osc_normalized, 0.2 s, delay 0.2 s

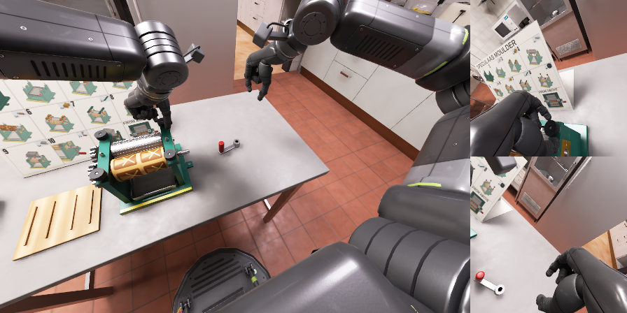R 504 -276 1011, -1 0 -100, 99 16 -1, 21, tips 15 22 124, 15 72 125, 6 44 74, -10 40 66, -21 39 59. L 532 0 955, 0 -1 -100, -83 -56 0, 18, tips 13 -24 124, 15 -71 126, 6 -43 74, -10 -40 66, -21 -39 59. Base. Camera 142 -35 1264, 53 -29 -80, -40 -91 6

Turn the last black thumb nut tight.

[0.000, 0.000, 0.000, 0.000, 0.000, 0.000, 0.57, 0.000, 0.000, 0.000, 0.000, 0.000, 0.000, 0.000, 0.000, 0.000, 0.000, 0.000, 0.000, 0.000, 0.000, 0.000, 0.000, 0.001, 0.004, 0.000, 0.000, 0.000, 0.71, 0.003, -0.026, -0.001, -0.001, 0.030, 0.000, 0.000, 0.000, 0.000, 0.000, 0.000, 0.000, 0.000, 0.000, 0.000, 0.000, 0.000, 0.000]
